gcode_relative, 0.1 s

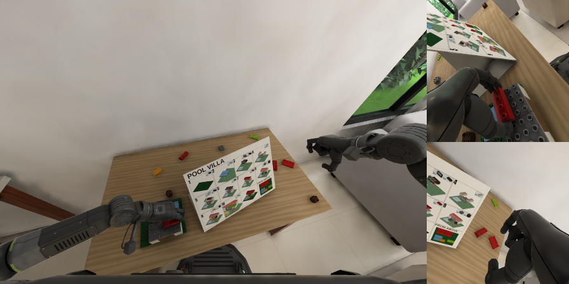R 371 -370 310, 0 1 -100, 97 26 1, 32, tips 15 14 108, 15 80 110, 6 43 74, -10 40 66, -21 39 59. L 232 176 72, 0 0 -100, -31 95 0, 62, tips 15 -8 124, 24 -85 125, 6 -85 125, -10 -43 56, -22 -42 51. Base. Head 0 47. Camera 70 -1 728, 68 0 -73, 0 -100 0

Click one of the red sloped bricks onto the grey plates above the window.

T1 G91 G1 X0.0 Y0.0 Z0.0 A0.0 B0.0 C0.0 S32.5
T2 G91 G1 X0.0 Y0.5 Z4.2 A0.0 B0.0 C0.0 S65.1
T2 M100 (thumb) 0.0 1.6 0.0
T2 M100 (index) 0.0 -1.8 0.0
